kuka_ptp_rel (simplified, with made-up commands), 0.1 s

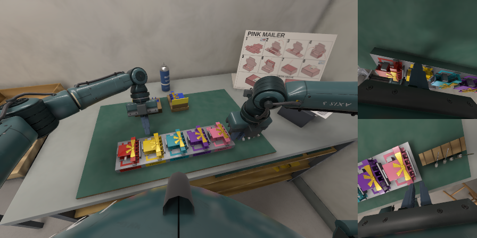R joints 102 55 -109 124 -97 75 64, 398 -206 923, 14 1 -99, 10 -100 1, 13. L joints 75 26 -81 72 104 -103 -119, 449 125 891, -50 -13 -86, 23 -97 1, 0. Torso joints 380. Base. Head 0 46. Camera 110 0 1310, 70 0 -72, 0 -100 0

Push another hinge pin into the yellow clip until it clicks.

R: PTP_REL {A1 -1.34, A2 2.35, A3 -0.66, A4 -1.34, A5 -1.41, A6 -1.30, A7 -3.11}
